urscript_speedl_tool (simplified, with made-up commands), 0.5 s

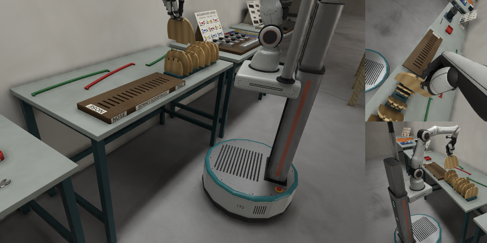R -11 216 1523, 18 94 27, -53 33 -78, 2, tips 22 55 177, 34 79 178, 8 78 178, -15 60 80, -31 60 72. Base. Camera 1381, 3 51 86, 100 -6 0

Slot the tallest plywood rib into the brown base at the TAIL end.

speedl(in_tool([0.020, 0.226, 0.039, -0.09, -0.01, 0.00]), a=5)
rq_move(255)
set_thumb([0.000, 0.000, 0.000])
set_index([0.000, 0.000, 0.000])
set_middle([0.000, 0.000, 0.000])
set_ring([0.000, 0.000, 0.000])
set_little([0.000, 0.000, 0.000])
set_base([0.000, 0.000, 0.000])
